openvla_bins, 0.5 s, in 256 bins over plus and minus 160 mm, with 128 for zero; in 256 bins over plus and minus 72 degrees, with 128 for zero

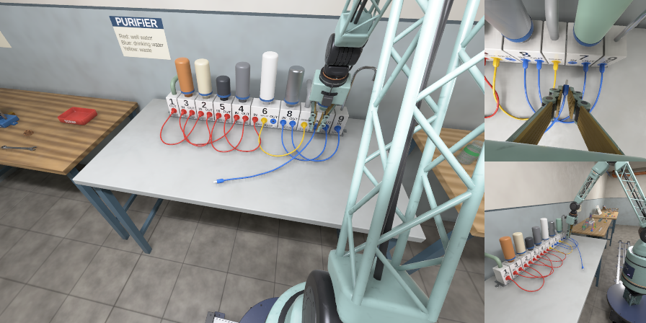R 319 -157 919, 6 52 85, 96 20 -19, 15. Base. Head -24 45. Camera 651, 0 -71 -70

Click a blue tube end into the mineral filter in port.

149 131 177 128 123 123 0 128 128 128 128 128
